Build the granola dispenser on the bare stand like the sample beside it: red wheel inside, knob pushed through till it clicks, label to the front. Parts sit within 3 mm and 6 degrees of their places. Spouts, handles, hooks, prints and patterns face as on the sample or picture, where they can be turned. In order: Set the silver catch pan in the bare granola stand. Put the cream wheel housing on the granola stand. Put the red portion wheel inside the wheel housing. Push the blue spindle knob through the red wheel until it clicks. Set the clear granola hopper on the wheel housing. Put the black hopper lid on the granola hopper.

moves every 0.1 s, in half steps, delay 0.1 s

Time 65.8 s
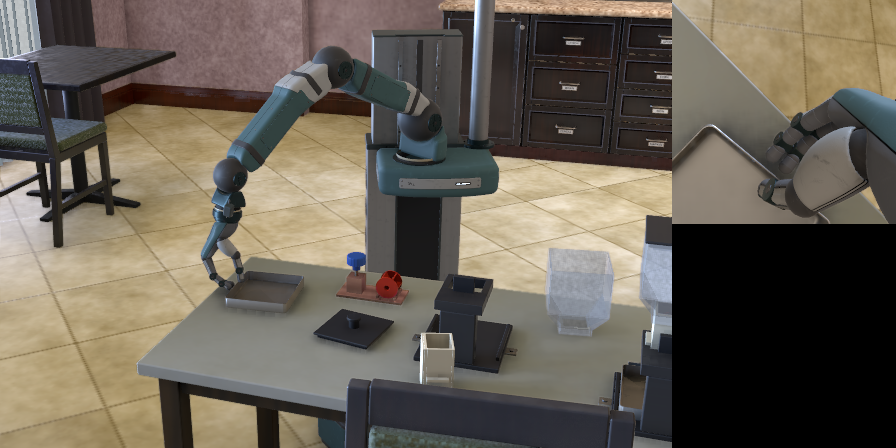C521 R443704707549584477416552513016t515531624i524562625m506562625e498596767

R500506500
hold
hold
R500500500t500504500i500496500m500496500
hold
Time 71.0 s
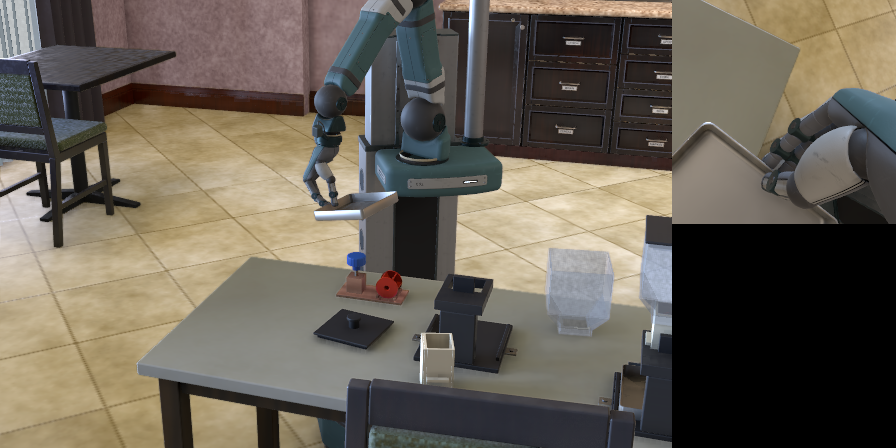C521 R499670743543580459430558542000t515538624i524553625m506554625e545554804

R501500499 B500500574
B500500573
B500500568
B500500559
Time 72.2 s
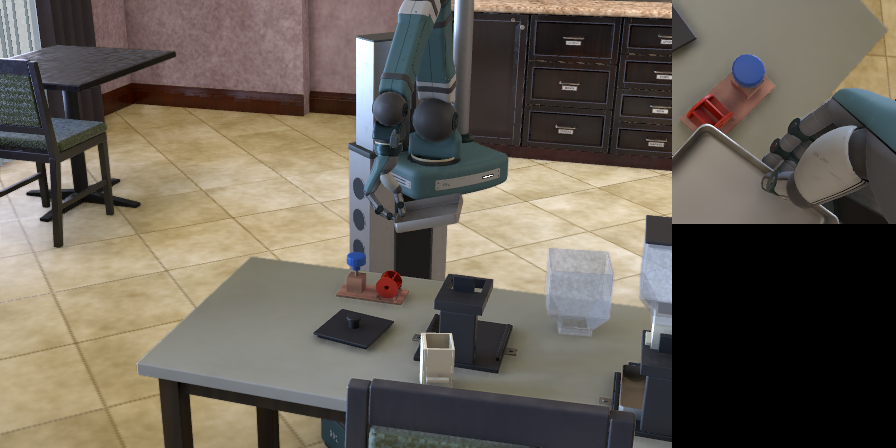C521 R536670723554580476420558515000t515538624i524553625m507554625e558554798

B557500499
B561500499
B561500500
B556500500
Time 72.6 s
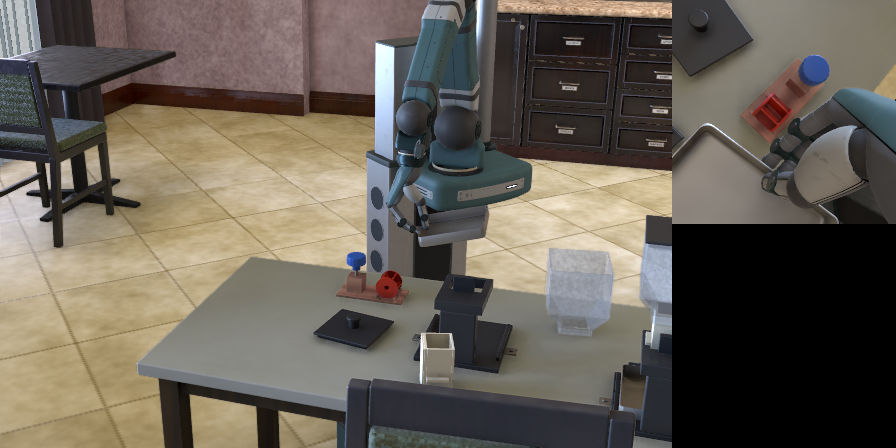C521 R548671702554580476420558515000t515538624i524553625m507554625e569554778

B548500500
B537500500
B523500500
hold
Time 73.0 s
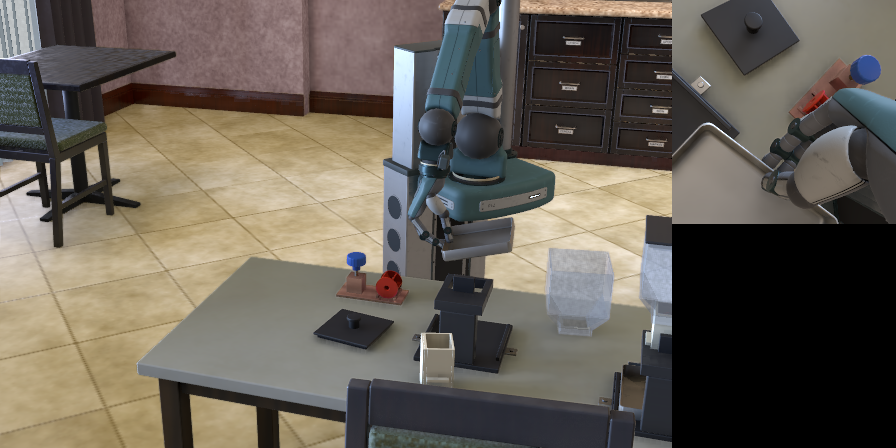C521 R558671685554580476420558515000t515538624i524553625m507554625e580554760

hold
R499500501 B500500500
R499510493501496499500
R499524484503494500500
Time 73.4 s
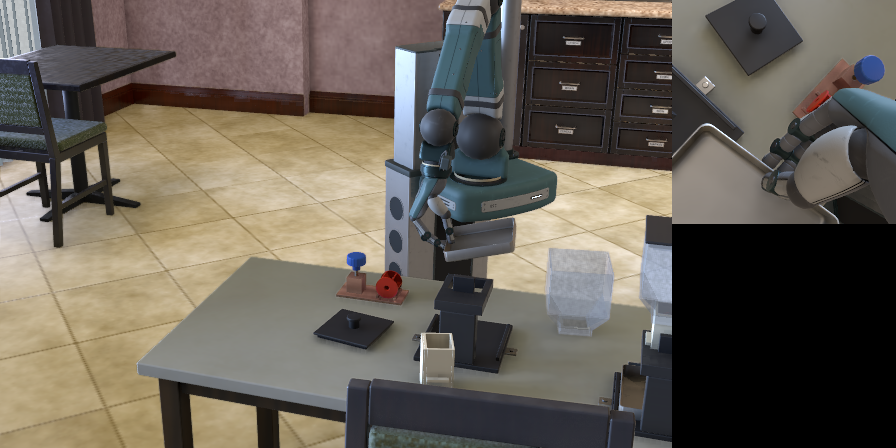C521 R558671685554580476420558515000t515538624i524553625m507554625e581554758

R501546480504490499500
R502566476504486499500
R503582459504486499500
R498586448501490499500
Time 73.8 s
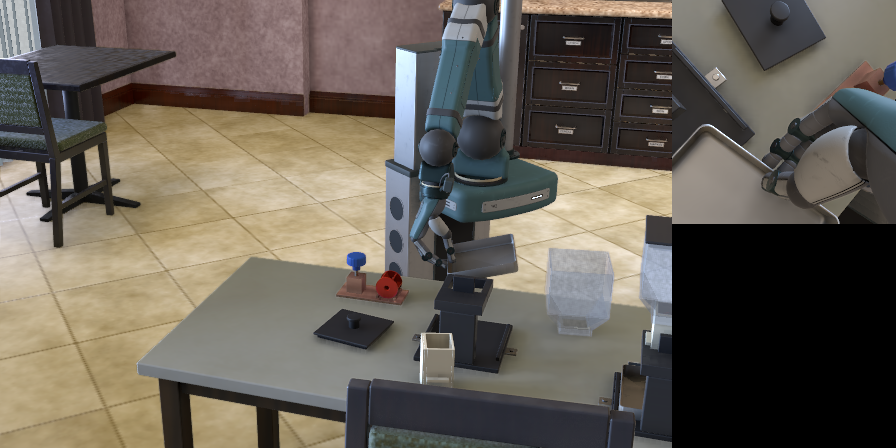C521 R558682680557581483420559510000t515539624i524553625m507554625e577557747

R486568437499500499500
R476544432496508501500
R469524436494514500500
R467512446493516501500
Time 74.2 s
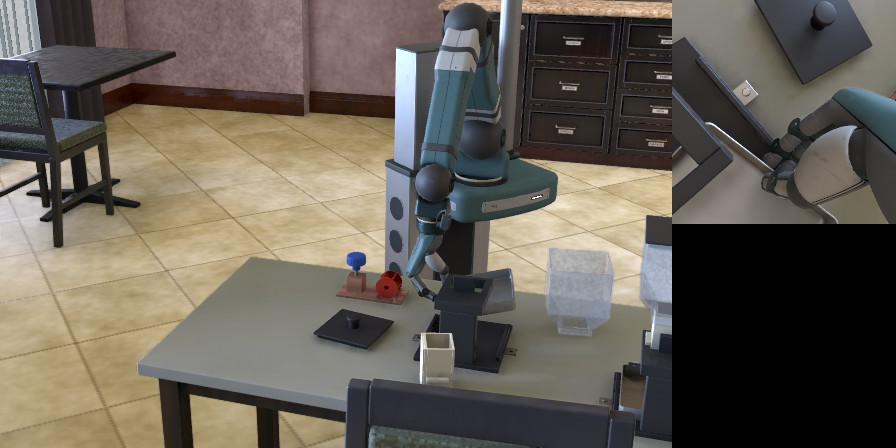C521 R555695666557581483420559510000t515538624i524553625m507554625e570566729

R471508462493516501500
R476506473494516500500
R481504482496512501500
R486504488497508500500
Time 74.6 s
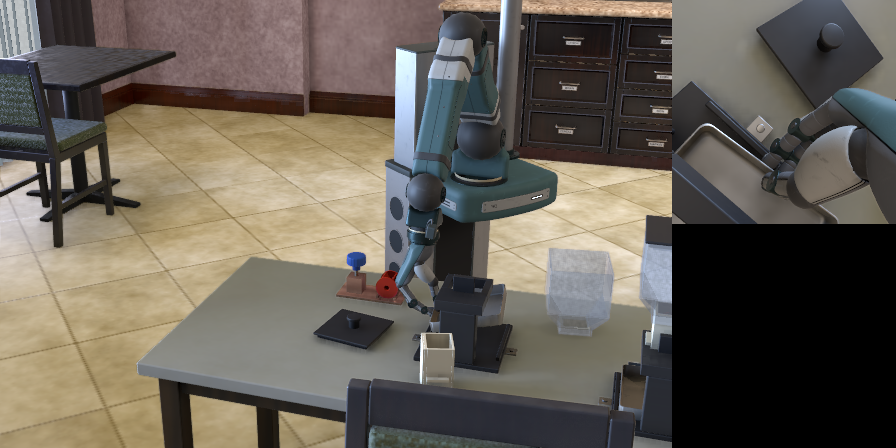C521 R549697658554580473421559517000t515539624i524553625m507554625e567571724

hold
Rt502511496i499496499m499492496
hold
hold
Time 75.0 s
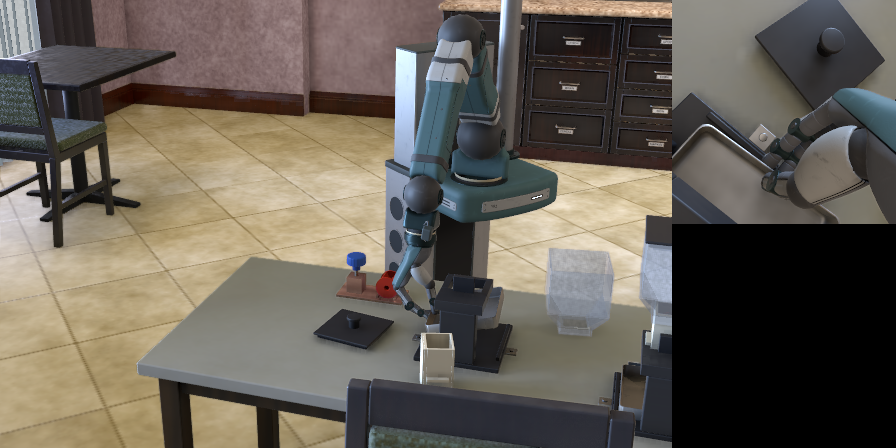C521 R547697657553580471421559519000t515539624i524553625m507554625e566572723

R500504494499506499500
R499510490499510499500
R499514490500508497500
R500514492501506499500
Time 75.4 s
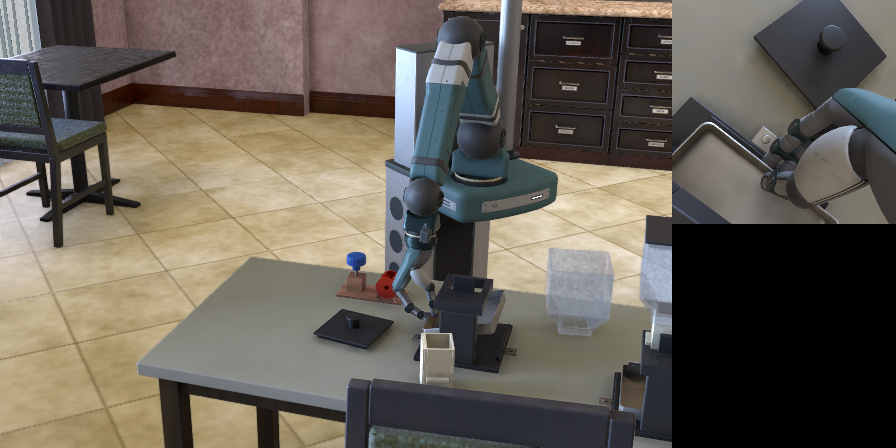C521 R547699656552579469423559522000t516538624i524553625m506553625e566572722

R502514496t500510497
R501510499
hold
R500502500
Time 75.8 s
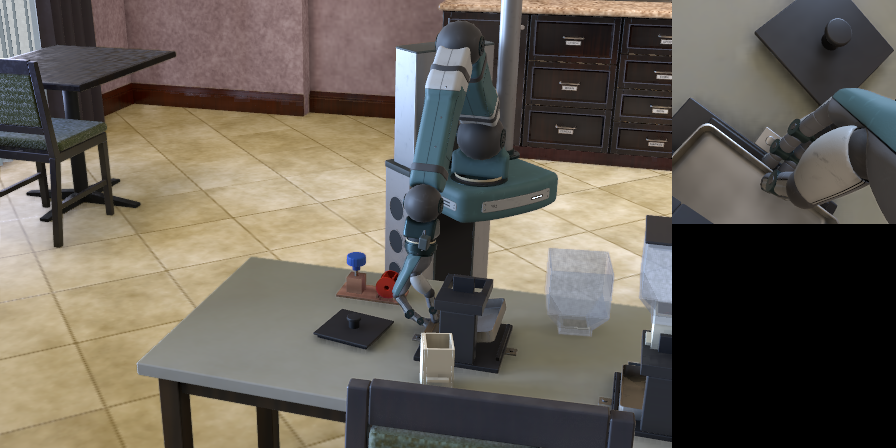C521 R547701655552579468423560524000t515538624i524553625m506553625e565574720

hold
hold
R500498500t501509497i499498499m499494497
R499498501t501507498i500499499m499495498
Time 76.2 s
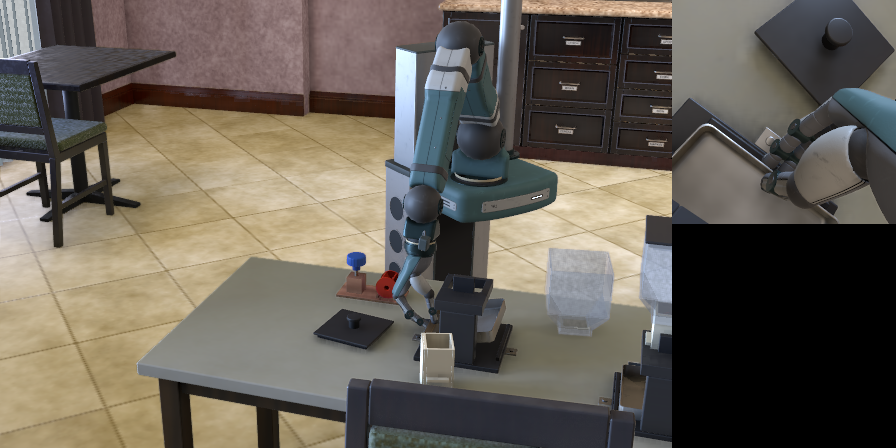C521 R547702655552579468423560524000t515538624i524553625m506553625e565575720

Rt500505498m500496498
R500500500500502500500t500504499m500497499
R500500500t500504499i500499500
Rt500504499i499500500m500498499
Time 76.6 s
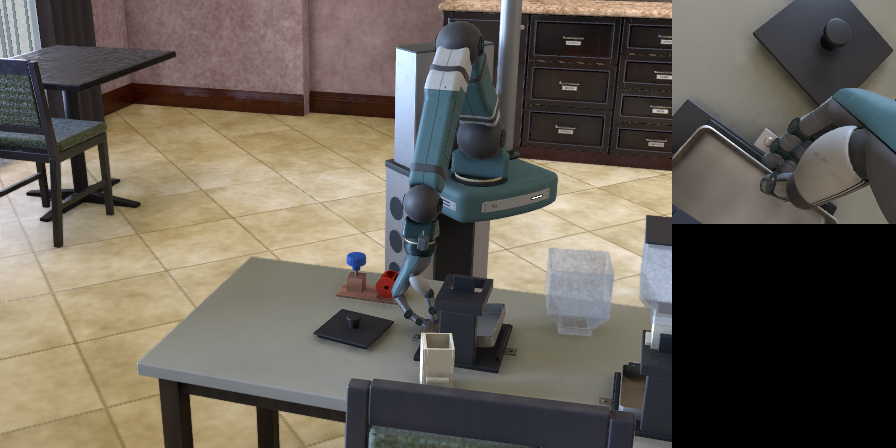C521 R547702655552579468423560524002t515536625i524553625m506554625e565575720

R503498500t501504499
R504498499500498500500i500501500
R504500499
hold
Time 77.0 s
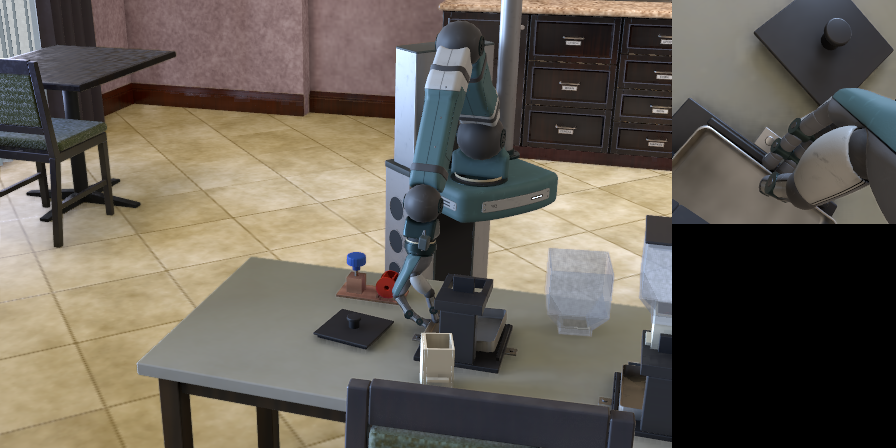C521 R547701655552579468423560523004t515535625i524554625m507554625e565574720

Ri500499500
Rm500498500
Rt500503499m500499500
R501496499t500501500i500501500
R501492499t500499500i500502500m500501500
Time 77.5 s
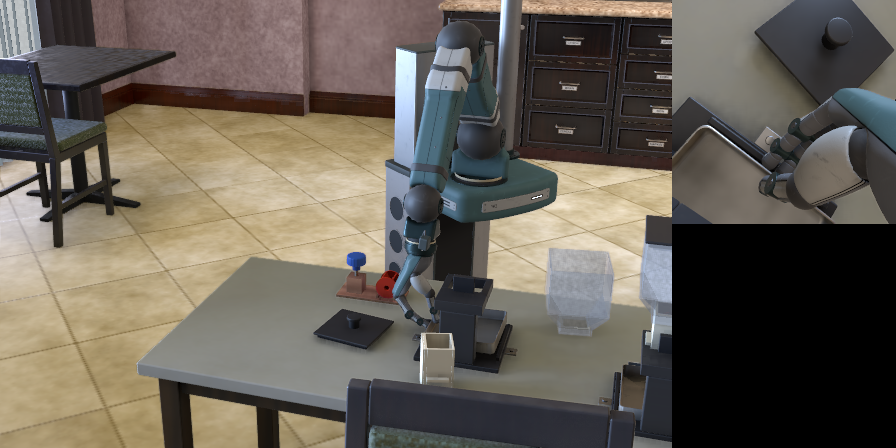C521 R547702655552579468423560523004t515535625i524554625m507554625e565575720

Rt500497500i500504500m500503500
R500496500t500495500i500506500m500505500
Rt500496500i500506500m500506500
Rt500499499
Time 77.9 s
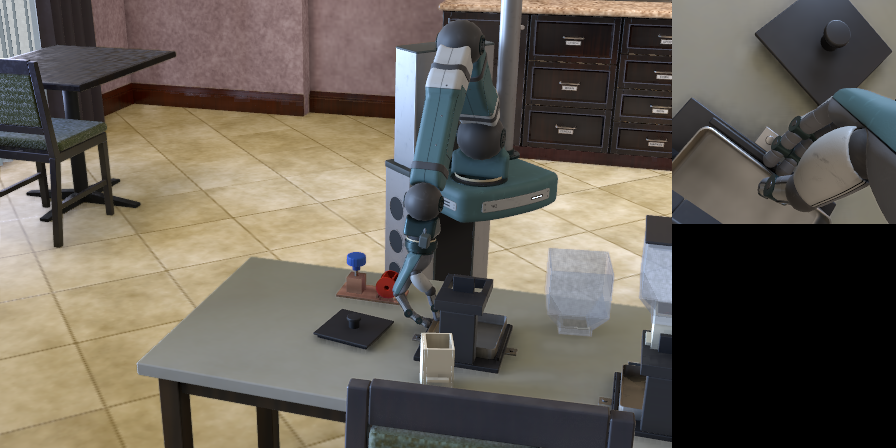C521 R547700655552579468423560523010t515532625i524557625m507557625e566574720

hold
hold
R497486503500502500500t500495500i500506500m500506500
R492470500t500489500i500511500m500511500
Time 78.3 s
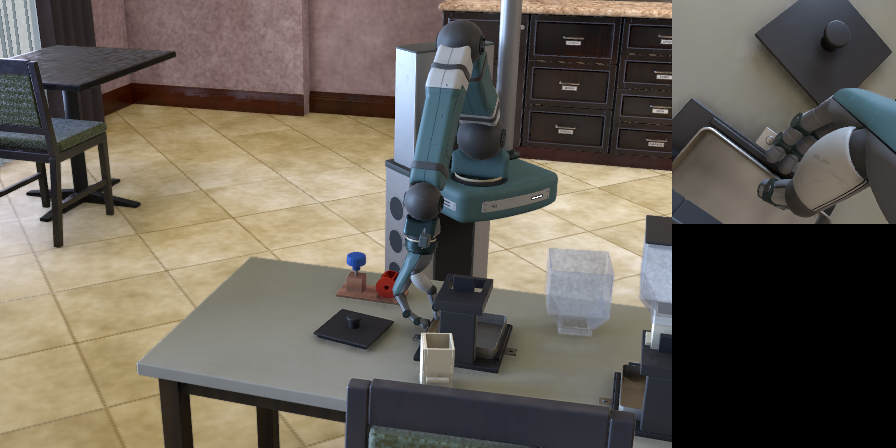C521 R547700655552579468423560524016t515531624i524562625m507562625e566574720

R475458485496502501500
R456458464493502504500t500494500
R442470437491500505500
R440484417491496505500
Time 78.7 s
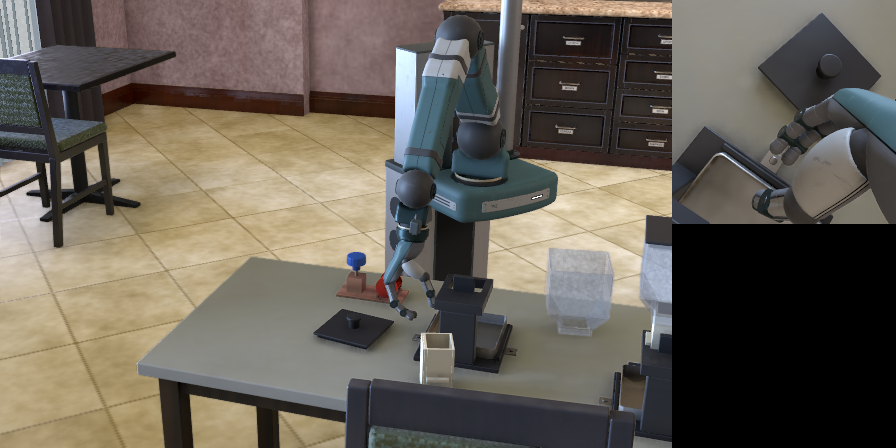C521 R541692650550579465423559523036t515521624i524572625m507572625e565572723

R455482403494490505500
R475470398496482504500
R496458398498478504500
R509456397500474503500
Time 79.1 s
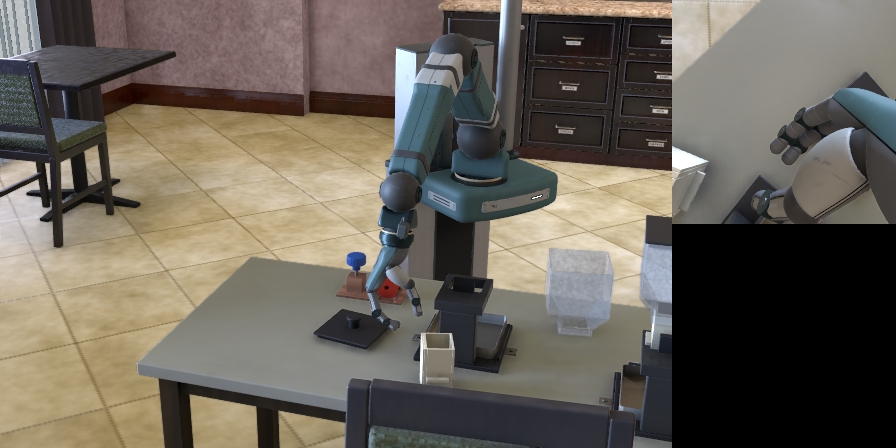C521 R533687629551580467419557513037t515521624i524572625m507572625e561580715

R520458400503472503500
R524464410504472502500
R521480434504480502500
R515496460501486501500
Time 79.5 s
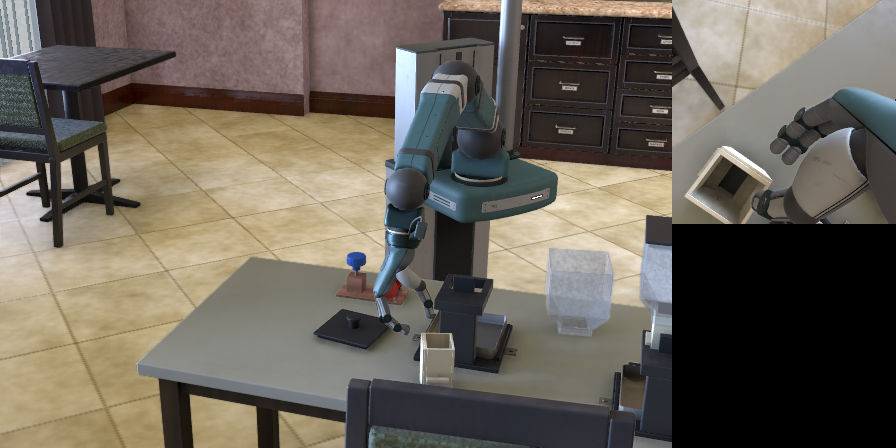C521 R537679610555581480417556498037t515521624i524572625m507572625e562592705

R508502479
hold
hold
R500500500500500500500
hold
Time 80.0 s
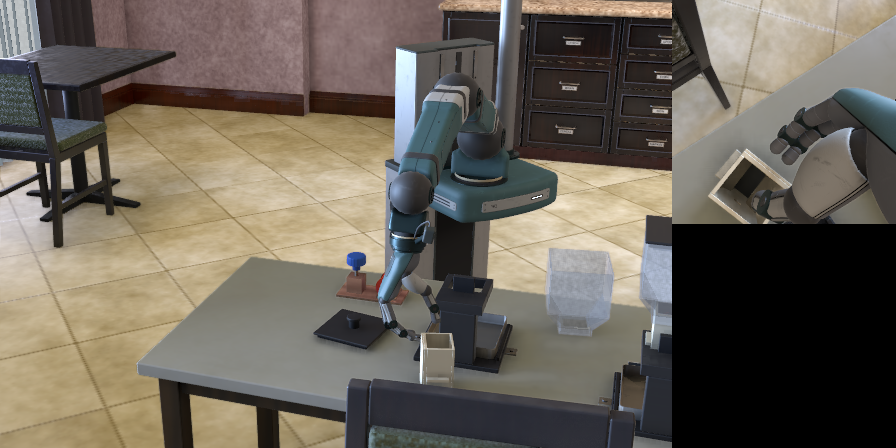C521 R538679606555582483417555495037t515521624i524572625m507572625e562598701

hold
R500512497t500506500i500496500m500494500
R502528496500498500500
R502538496i500496500m500494500
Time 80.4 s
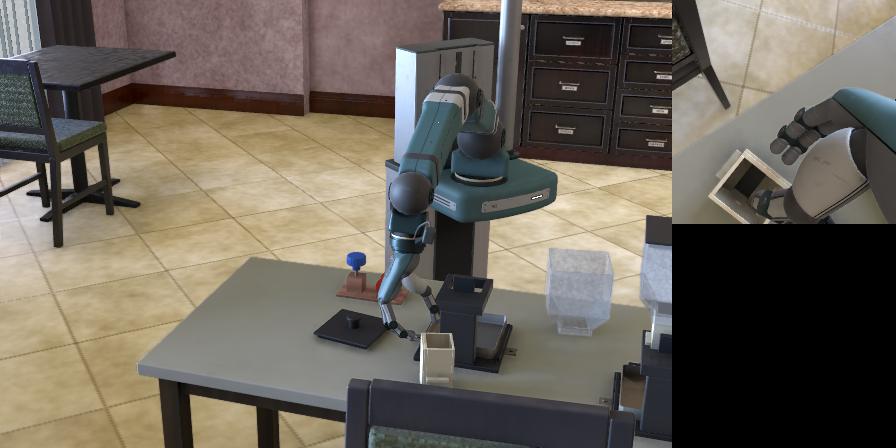C521 R538680606555582483417555495035t515522624i524572625m507571626e562599701

R500540500500498500500t500504500i500496500m500494500
R499532501t500504500i500496500m500494500
R500522500t500504500i500496500m500494500
R500510500t500504500i500496500m500494500
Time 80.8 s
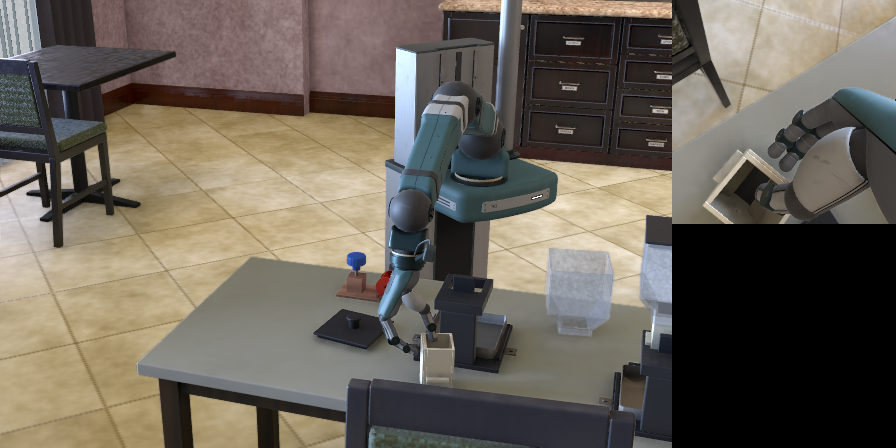C521 R538688606555582484417555494022t515528624i524566625m507563626e562602699

Rt500504500i500496500m500494500
Rt500504500i500496500m499494499
Rt500499500i500496500m499499499
Ri500496500
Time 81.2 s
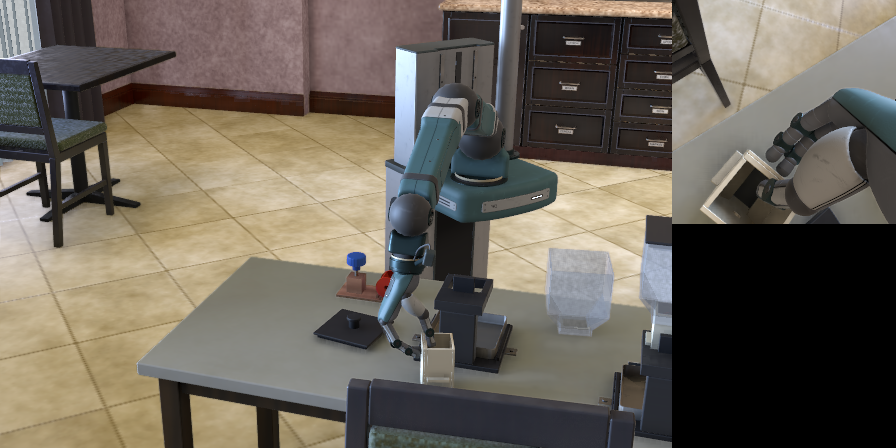C521 R538689606555582484417555494014t515531625i524561625m507558626e562603699

Ri500496500
Ri500495500
Rt500501500i500495500
Rt500506499i499499500m500499500
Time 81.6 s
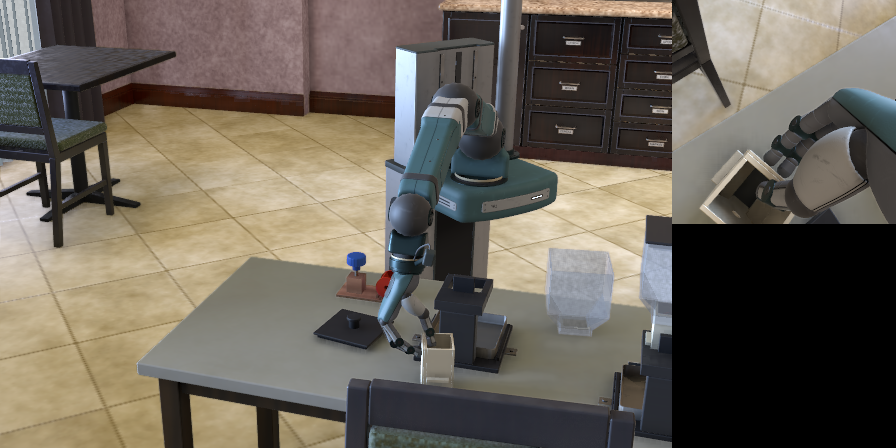C521 R538689606555582484417555494013t515529625i524557625m506558625e562603699

Rt501511498i499499499m500497499
Rt502514496i499497498m500495498
Rm500494497
Rt501509497i499493497m500492497
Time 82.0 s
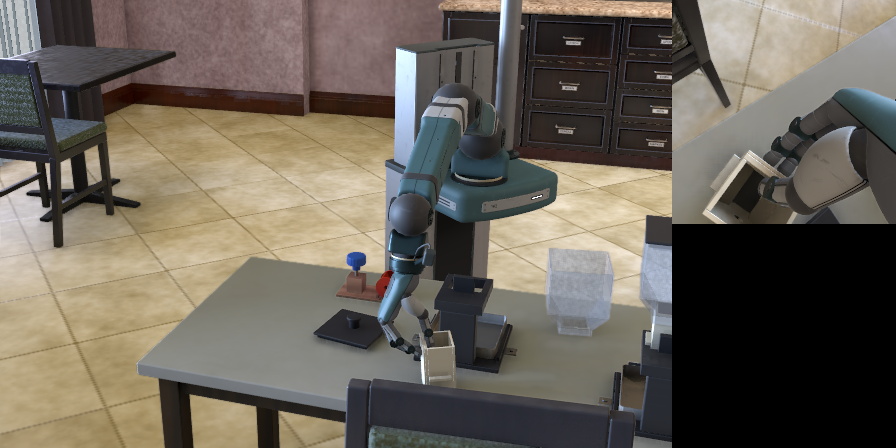C521 R538689606555582484417555494008t515534624i524557625m506557625e562603699

hold
hold
R500486500m499494497
R500468500499498501500
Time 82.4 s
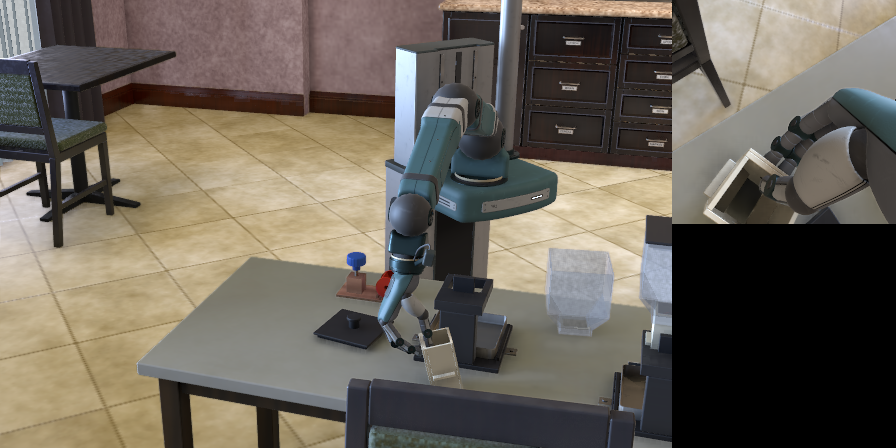C521 R538689606555582484417555494006t516535624i524555625m507556625e562603699

R503444500496490504500
R504422499493478507500
R509396498491466511500
R516382499489458515500
